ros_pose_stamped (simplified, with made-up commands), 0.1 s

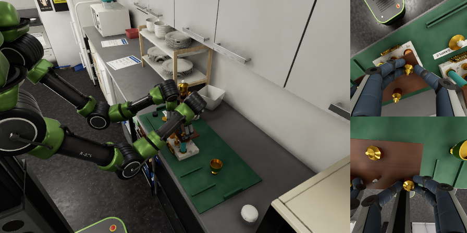R 618 -61 1158, 0 -1 -100, 15 -99 1, 20, tips 0 -20 145, 12 17 146, -12 16 147. L 619 64 1158, -1 -1 -100, 54 84 -1, 18, tips 0 19 144, 12 -16 146, -12 -17 146. Base. Camera 240 -701 1856, 36 70 -62, 89 -47 -1
right_pose: {position: {x: 0.6175, y: -0.0613, z: 1.1580}, orientation: {x: 0.997, y: 0.073, z: 0.002, w: 0.005}}
right_gripper: {position: 0.0196}
right_thumb: {thumb_x: 0.0000, thumb_y: -0.0202, thumb_z: 0.1447}
right_index: {index_x: 0.0115, index_y: 0.0173, index_z: 0.1461}
right_middle: {middle_x: -0.0115, middle_y: 0.0158, middle_z: 0.1466}
left_pose: {position: {x: 0.6187, y: 0.0639, z: 1.1579}, orientation: {x: -0.284, y: -0.959, z: 0.005, w: 0.001}}
left_gripper: {position: 0.0185}
left_thumb: {thumb_x: 0.0000, thumb_y: 0.0193, thumb_z: 0.1443}
left_index: {index_x: 0.0115, index_y: -0.0156, index_z: 0.1461}
left_middle: {middle_x: -0.0115, middle_y: -0.0169, middle_z: 0.1465}
base: {forward: 0.0000, left: 0.0000, turn_left: 0.000}

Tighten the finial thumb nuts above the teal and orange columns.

right_pose: {position: {x: 0.6167, y: -0.0600, z: 1.1587}, orientation: {x: 0.989, y: 0.147, z: 0.001, w: 0.001}}
right_gripper: {position: 0.0188}
right_thumb: {thumb_x: 0.0000, thumb_y: -0.0190, thumb_z: 0.1444}
right_index: {index_x: 0.0115, index_y: 0.0167, index_z: 0.1460}
right_middle: {middle_x: -0.0115, middle_y: 0.0153, middle_z: 0.1466}
left_pose: {position: {x: 0.6191, y: 0.0644, z: 1.1587}, orientation: {x: -0.212, y: -0.977, z: 0.001, w: 0.000}}
left_gripper: {position: 0.0173}
left_thumb: {thumb_x: 0.0000, thumb_y: 0.0186, thumb_z: 0.1441}
left_index: {index_x: 0.0115, index_y: -0.0153, index_z: 0.1460}
left_middle: {middle_x: -0.0115, middle_y: -0.0159, middle_z: 0.1462}
base: {forward: -0.0001, left: 0.0001, turn_left: 0.000}
